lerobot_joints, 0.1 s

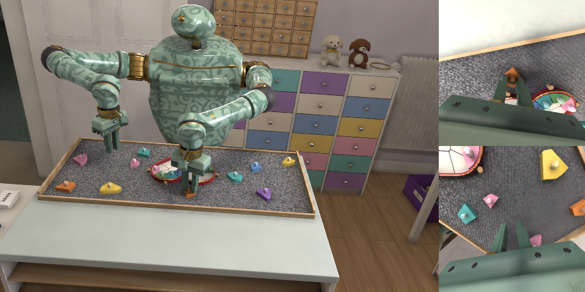R joints 126 52 -109 112 134 -101 29, 478 -242 79, 0 0 -100, 87 -50 0, 20. L joints 110 5 -102 59 134 -101 60, 608 32 35, 0 0 -100, -40 -91 0, 20. Torso joints 235. Base. Camera 1533 108 734, -86 1 -51, -3 100 6
{"right_j1.pos": 126.1, "right_j2.pos": 51.7, "right_j3.pos": -109.3, "right_j4.pos": 112.3, "right_j5.pos": 134.4, "right_j6.pos": -101.3, "right_j7.pos": 28.7, "right_grip.pos": 18, "left_j1.pos": 109.9, "left_j2.pos": 5.3, "left_j3.pos": -102.1, "left_j4.pos": 59.0, "left_j5.pos": 133.7, "left_j6.pos": -101.5, "left_j7.pos": 59.9, "left_grip.pos": 18, "t1.pos": 235.4, "forward.pos": 0.0, "left.pos": 0.0, "turn_left.pos": 0.0}

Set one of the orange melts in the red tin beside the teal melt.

{"right_j1.pos": 126.1, "right_j2.pos": 51.7, "right_j3.pos": -109.3, "right_j4.pos": 112.3, "right_j5.pos": 134.4, "right_j6.pos": -101.3, "right_j7.pos": 28.7, "right_grip.pos": 18, "left_j1.pos": 109.9, "left_j2.pos": 5.2, "left_j3.pos": -102.0, "left_j4.pos": 58.7, "left_j5.pos": 133.8, "left_j6.pos": -101.6, "left_j7.pos": 59.8, "left_grip.pos": 8, "t1.pos": 235.4, "forward.pos": 0.0, "left.pos": 0.0, "turn_left.pos": 0.0}
